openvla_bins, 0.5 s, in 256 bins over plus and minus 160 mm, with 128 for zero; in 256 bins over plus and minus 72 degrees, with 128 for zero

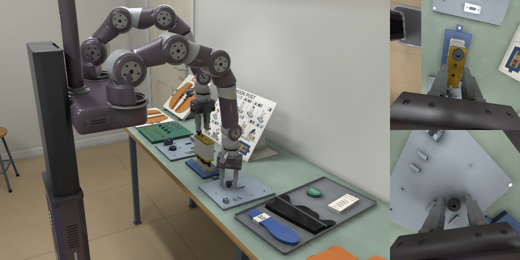R 132 209 1431, -2 93 36, -98 -9 19, 42. L 32 -11 1547, -1 93 36, 88 -16 45, 29. Base. Camera 742, 1 -93 -36

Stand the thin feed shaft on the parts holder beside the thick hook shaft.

128 128 128 128 128 128 114 128 148 136 128 128 128 79 128 128 128
